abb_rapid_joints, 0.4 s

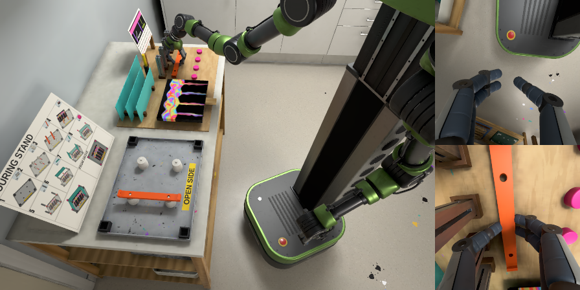R joints 68 36 56 29 -62 132, 368 -803 824, 0 0 -100, -89 45 0, 18, tips 0 -17 144, 12 18 146, -12 18 146. L joints 1 -31 94 -1 -100 -1, 147 223 602, 5 0 -100, -100 0 -5, 20, tips 0 19 145, 12 -18 146, -12 -18 146. Torso joints 617. Base. Camera 597 399 1748, -20 -54 -82, -93 37 -2
T_ROB_R: MoveAbsJ [67.8,35.7,56.0,28.6,-62.5,131.9], vmax, fine, tool0;
T_ROB_R: g_MoveTo 17.6;
T_ROB_R: Set_thumb [0.0,-16.8,144.0];
T_ROB_R: Set_index [11.5,18.0,146.3];
T_ROB_R: Set_middle [-11.5,17.8,146.3];
T_ROB_L: MoveAbsJ [1.3,-31.0,93.9,-0.7,-100.2,-1.1], vmax, fine, tool0;
T_ROB_L: g_MoveTo 19.8;
T_ROB_L: Set_thumb [0.0,19.1,145.3];
T_ROB_L: Set_index [11.5,-17.8,146.5];
T_ROB_L: Set_middle [-11.5,-17.8,146.5];
Set_torso [616.8];
Set_base [0.0,0.0,0.0];

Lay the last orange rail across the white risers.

T_ROB_R: MoveAbsJ [67.7,35.3,62.0,27.3,-67.3,134.9], vmax, fine, tool0;
T_ROB_R: g_MoveTo 2.6;
T_ROB_R: Set_thumb [0.0,12.4,127.8];
T_ROB_R: Set_index [11.5,-9.0,134.3];
T_ROB_R: Set_middle [-11.5,-7.7,134.4];
T_ROB_L: MoveAbsJ [1.4,-31.0,93.9,-0.8,-100.2,-1.3], vmax, fine, tool0;
T_ROB_L: g_MoveTo 19.9;
T_ROB_L: Set_thumb [0.0,19.6,146.1];
T_ROB_L: Set_index [11.5,-17.6,147.0];
T_ROB_L: Set_middle [-11.5,-17.6,147.0];
Set_base [0.1,0.0,0.0];
